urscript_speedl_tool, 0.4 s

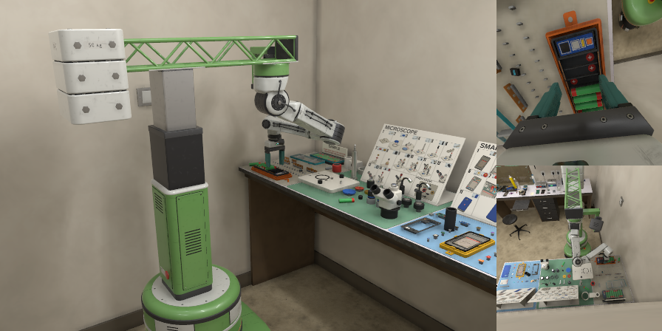R 121 612 2150, 0 100 0, -87 0 -50, 72. Base. Camera 671, -1 28 96, 100 3 0

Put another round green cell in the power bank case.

speedl(in_tool([0.246, -0.103, -0.006, 0.00, -0.02, 0.36]), a=5)
rq_move(41)
set_base([0.000, 0.000, 0.000])
